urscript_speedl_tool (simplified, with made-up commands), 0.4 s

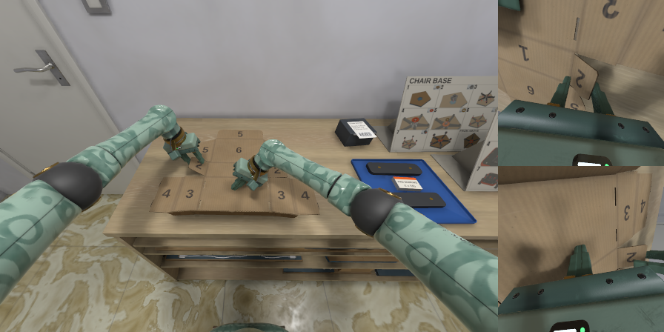R -51 550 399, -58 81 1, -81 -58 1, 0. L -205 517 495, 27 96 10, -96 27 3, 39. Base. Head 0 48. Camera 565, 0 74 67, 100 0 0

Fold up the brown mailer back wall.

right: speedl(in_tool([0.000, 0.000, 0.000, 0.00, 0.00, 0.00]), a=5)
right: rq_move(255)
left: speedl(in_tool([-0.034, -0.085, 0.015, -0.54, -0.15, 0.02]), a=5)
left: rq_move(222)
set_base([0.000, 0.000, 0.000])
set_head([0.00, 0.00])
